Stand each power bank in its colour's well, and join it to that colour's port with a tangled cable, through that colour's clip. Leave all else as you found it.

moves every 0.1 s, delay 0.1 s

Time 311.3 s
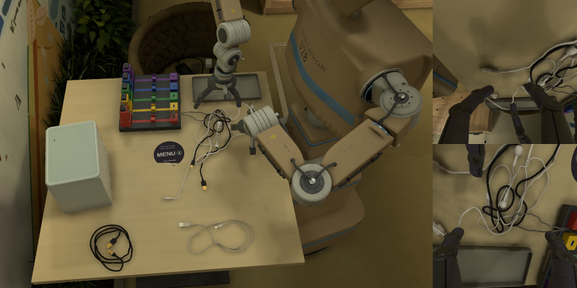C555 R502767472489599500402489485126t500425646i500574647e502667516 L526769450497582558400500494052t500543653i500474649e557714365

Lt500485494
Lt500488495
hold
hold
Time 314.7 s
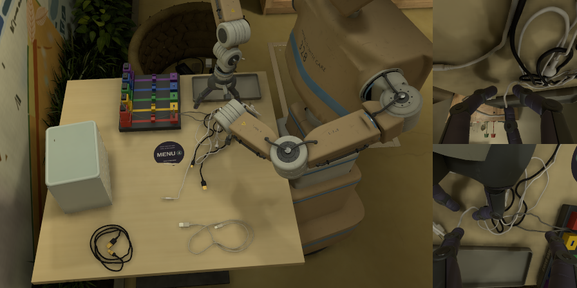C555 R502767472489599499402489485126t500425646i500574647e502666516 L520777467517574565403500525023t500520646i500480646e547715385

R501493502
R501493502
R501494502
R501494502
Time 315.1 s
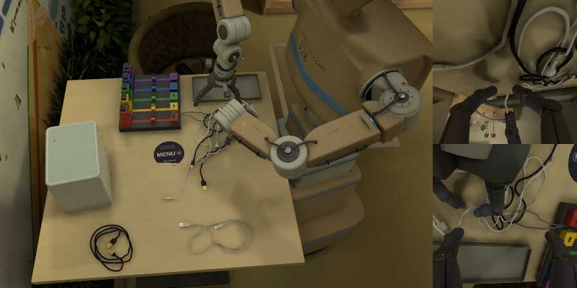C555 R502765473489599499402489485126t500425646i500574647e502665518 L520777467517574565403500525023t500520646i500480646e547715385

R501493502
R501493502
R501494502
R501494502
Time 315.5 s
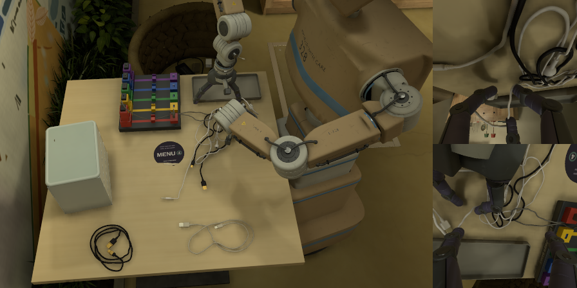C555 R502763474489599499402489486126t500426646i500574647e502663519 L520776467517574565403500525023t500520646i500480646e547715385

R501494502
R501495502
hold
hold
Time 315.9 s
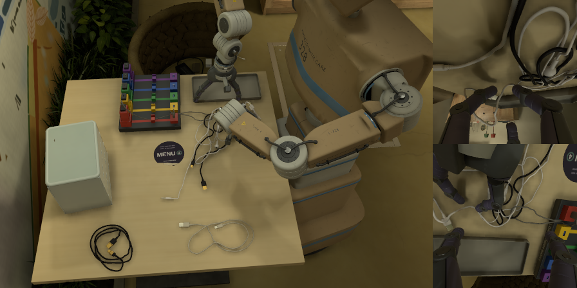C555 R502761475489599499402489485126t500426646i500574647e503662520 L520777467517574565403500525023t500520646i500480646e547715385

hold
hold
hold
hold
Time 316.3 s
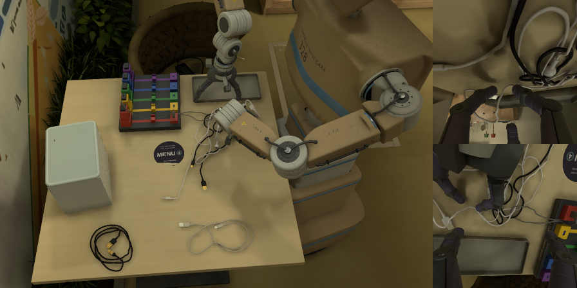C555 R502761475489599499402489485126t500426646i500574647e503662520 L520777467517574565403500525023t500520646i500480646e547715385

hold
hold
hold
hold
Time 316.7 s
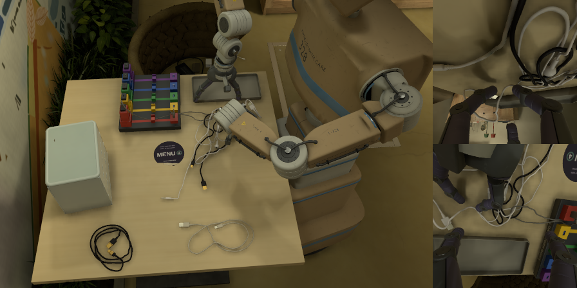C555 R502761475489599499402489485126t500426646i500574647e503662520 L520777467517574565403500525023t500520646i500480646e547715385

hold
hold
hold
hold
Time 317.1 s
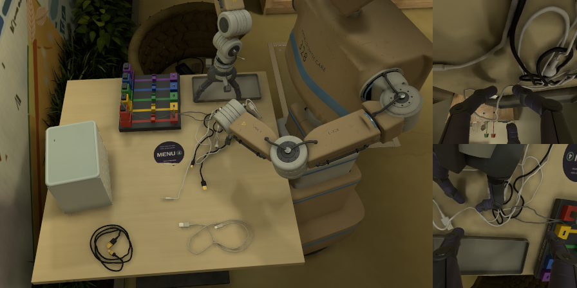C555 R502761475489599499402489485126t500426646i500574647e503662520 L520777467517574565403500525023t500520646i500480646e547715385

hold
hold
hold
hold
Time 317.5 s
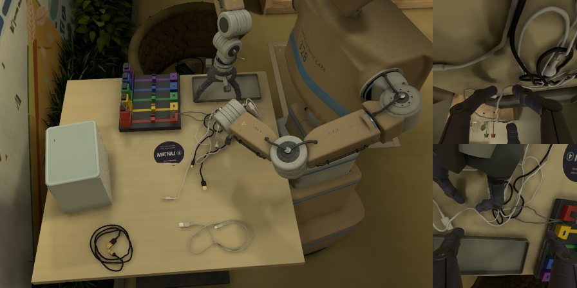C555 R502761475489599499402489485126t500426646i500574647e503662520 L520777467517574565403500525023t500520646i500480646e547715385

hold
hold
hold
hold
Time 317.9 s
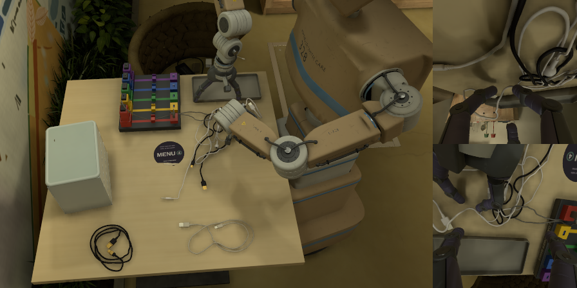C555 R502761475489599499402489485126t500426646i500574647e503662520 L520777467517574565403500525023t500520646i500480646e547715385

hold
R500498501500506500500 L501496498
R499497502500512500500 L500493497
R497496502500521500500e501499498 L500489495
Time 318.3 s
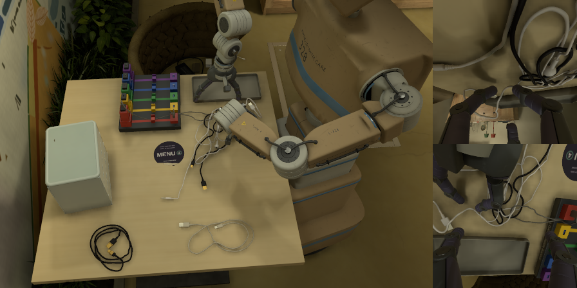C555 R502761475489599500402489486126t500426646i500574647e502662520 L520776467517574565403500525023t500520646i500480646e547715385

R495496503500529500500 L500485494
R494495504500536500500 L499476493
R494495506500539500500 L499468493
R493494505500540500500 L500470494
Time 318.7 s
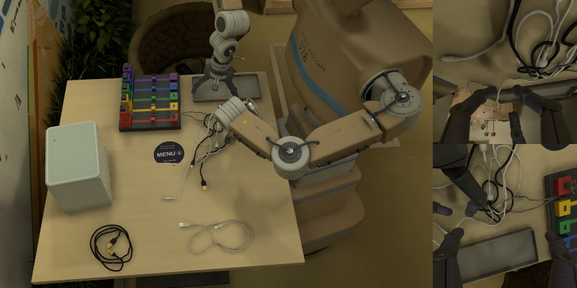C555 R499759476490599504405490530126t500426646i500574647e502662520 L519770464517574565403500525023t500520646i500480646e547711382

R493494505500540500500 L501476495
R493496504500537501500 L502485499
R492498502500535502500t500505502e501501496
R491499500501528503500t500508504e504496492
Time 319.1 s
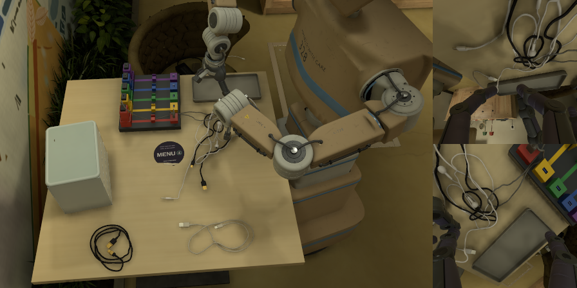C555 R498757480497600508435491576126t500419643i500574647e501664522 L517761460515575564403500523033t500530648i500480646e546706379

R490499498501522504500t500509504e503498491
R491500497501516505500t500508504
R491501497501511505500t500508503
hold
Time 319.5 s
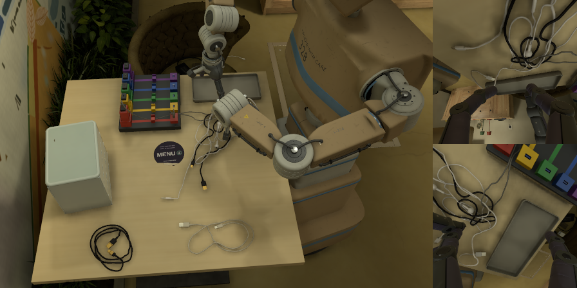C555 R497756481500600509453492588126t500423645i500574647e502662523 L516760460514575564402501521047t500544649i500480646e546705379

Rt500507502
Rt500507503 L511496508
R492501500 L510493503e499495499
R493501503t500507503 L510489498e500489494
R495501506t500510504 L509486492e502487490
